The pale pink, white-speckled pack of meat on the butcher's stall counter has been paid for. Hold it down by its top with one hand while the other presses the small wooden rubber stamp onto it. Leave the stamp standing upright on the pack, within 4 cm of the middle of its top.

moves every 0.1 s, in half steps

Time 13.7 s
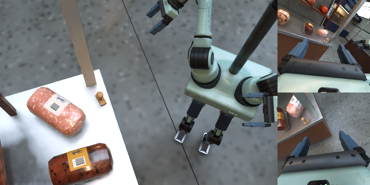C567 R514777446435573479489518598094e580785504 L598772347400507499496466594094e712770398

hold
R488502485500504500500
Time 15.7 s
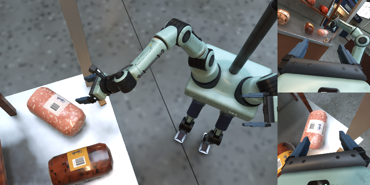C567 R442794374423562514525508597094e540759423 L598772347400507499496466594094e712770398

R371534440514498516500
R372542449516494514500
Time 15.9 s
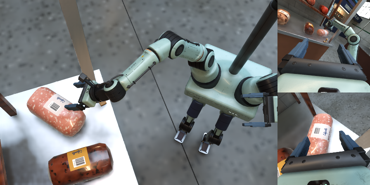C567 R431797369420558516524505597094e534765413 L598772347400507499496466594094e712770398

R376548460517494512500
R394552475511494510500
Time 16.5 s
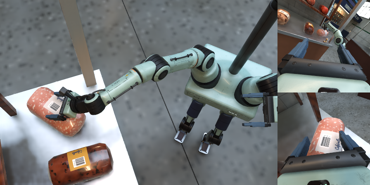C567 R412808364417553518521500598094e520786399 L598772347400507499496466594094e712770398

hold
hold
R499504502
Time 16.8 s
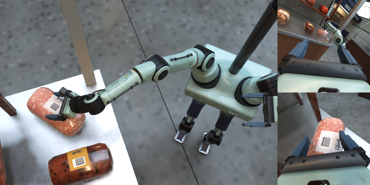C567 R412808364417553518521500598094e520787399 L598772347400507499496466594094e712770398

R496524501
R493544502499502502500
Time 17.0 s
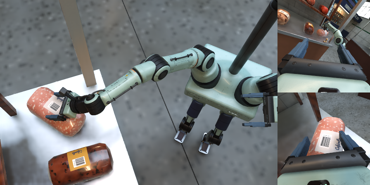C567 R412810364417553518521500598094e520786399 L598772347400507499496466594094e712770398

R493556502
R497558501
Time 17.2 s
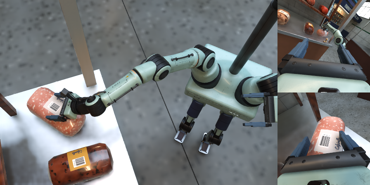C567 R412811365415550518522501598094e520786399 L598772347400507499496466594094e712770398

R507554505
R520546509501500492500
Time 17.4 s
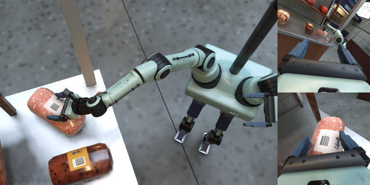C567 R412811365414548518522502597094e521784399 L598772347400507499496466594094e712770398

R541540517502498488500
R559536519503496486500
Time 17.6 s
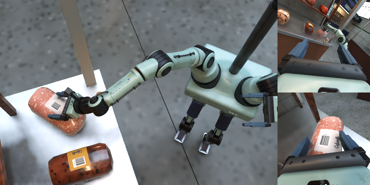C567 R413811366414548519523503597094e523781400 L598772347400507499496466594094e712770398

R575534516503494486500
R578532507
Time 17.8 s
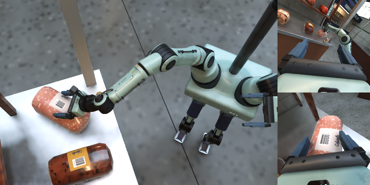C567 R418812368414549517521504598094e527775404 L598772347400507499496466594094e712770398

R562530482505498487500
R542528454505504487500
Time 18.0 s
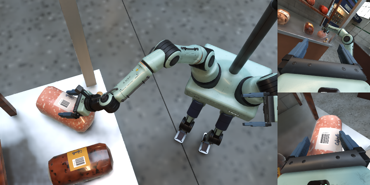C567 R424812368415549518522503597094e530771406 L598772347400507499496466594094e712770398

R529528432505510487500
R525528413502516488500
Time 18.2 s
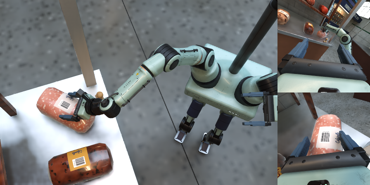C567 R425812365416549524527500596094e529774402 L598772348400507499496467594094e712770398

R520526403498518489500
R522526399493518491500
